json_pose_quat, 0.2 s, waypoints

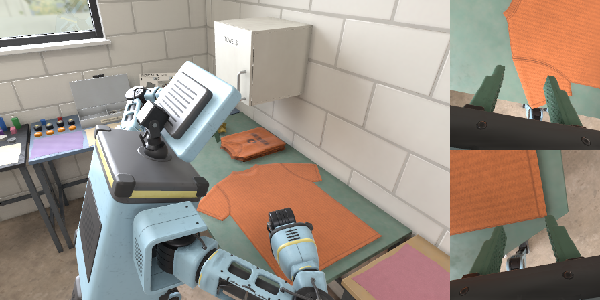R 415 -262 110, 20 0 -98, 0 -100 0, 50. L 445 321 302, 29 0 -96, 0 -100 0, 50. Base. Camera -73 -733 950, 41 75 -52, 88 -48 -1
{"right": {"position": [0.415, -0.262, 0.110], "rotation": [0.000, 0.995, -0.001, 0.103], "gripper": 0.050}, "left": {"position": [0.445, 0.321, 0.302], "rotation": [0.002, 0.989, 0.001, 0.148], "gripper": 0.050}, "base": [0.000, 0.000, 0.000]}

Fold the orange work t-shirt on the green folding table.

{"right": {"position": [0.415, -0.262, 0.104]}, "left": {"position": [0.434, 0.312, 0.279], "rotation": [0.002, 0.990, 0.001, 0.140]}}
